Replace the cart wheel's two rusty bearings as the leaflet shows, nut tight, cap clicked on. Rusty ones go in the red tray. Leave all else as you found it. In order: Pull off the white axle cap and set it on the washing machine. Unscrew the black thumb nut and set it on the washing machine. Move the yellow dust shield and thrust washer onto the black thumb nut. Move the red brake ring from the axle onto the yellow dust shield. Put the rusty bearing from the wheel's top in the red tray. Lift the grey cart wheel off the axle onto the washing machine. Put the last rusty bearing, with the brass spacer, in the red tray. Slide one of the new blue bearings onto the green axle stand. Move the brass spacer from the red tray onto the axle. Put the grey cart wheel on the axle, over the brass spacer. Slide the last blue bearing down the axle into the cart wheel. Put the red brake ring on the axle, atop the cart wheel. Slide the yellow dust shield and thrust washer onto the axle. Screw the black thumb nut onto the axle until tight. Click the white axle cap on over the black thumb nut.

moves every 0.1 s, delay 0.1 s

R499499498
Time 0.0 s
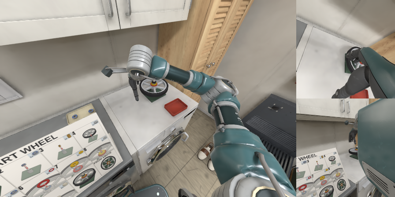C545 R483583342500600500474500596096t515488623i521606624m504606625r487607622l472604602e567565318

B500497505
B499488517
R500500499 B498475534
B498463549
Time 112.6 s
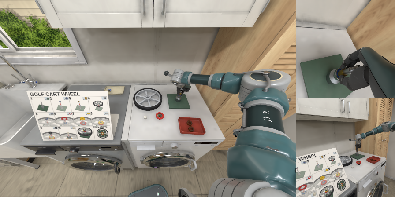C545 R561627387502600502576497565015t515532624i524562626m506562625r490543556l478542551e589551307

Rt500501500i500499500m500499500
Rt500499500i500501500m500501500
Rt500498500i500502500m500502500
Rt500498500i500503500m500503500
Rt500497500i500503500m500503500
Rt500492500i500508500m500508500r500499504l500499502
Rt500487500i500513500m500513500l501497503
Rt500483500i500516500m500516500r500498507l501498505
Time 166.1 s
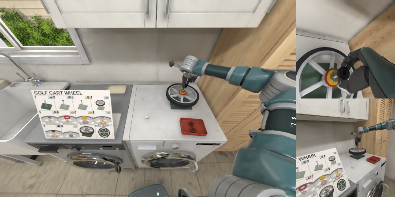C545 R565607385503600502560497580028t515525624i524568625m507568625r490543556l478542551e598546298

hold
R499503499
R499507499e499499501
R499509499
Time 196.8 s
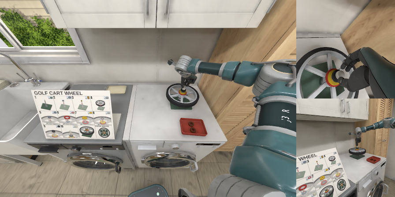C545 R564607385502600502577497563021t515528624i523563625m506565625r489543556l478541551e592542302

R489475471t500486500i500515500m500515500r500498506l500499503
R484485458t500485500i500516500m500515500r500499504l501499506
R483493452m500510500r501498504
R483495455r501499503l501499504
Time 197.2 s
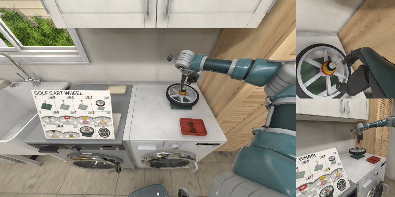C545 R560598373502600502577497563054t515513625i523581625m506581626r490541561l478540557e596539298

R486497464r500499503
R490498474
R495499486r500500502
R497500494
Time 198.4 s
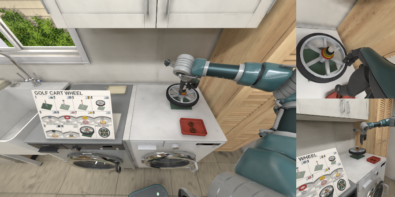C545 R555597360502600501577497563060t515509625i523584625m506584625r490540566l479539559e600539294

hold
hold
hold
hold
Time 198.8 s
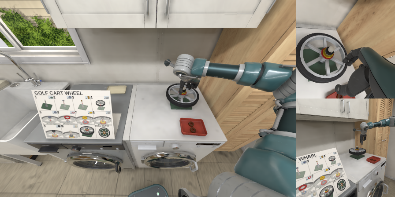C545 R555597360502600501577497563060t515509625i523584625m506584625r490540566l479539559e600539294

done
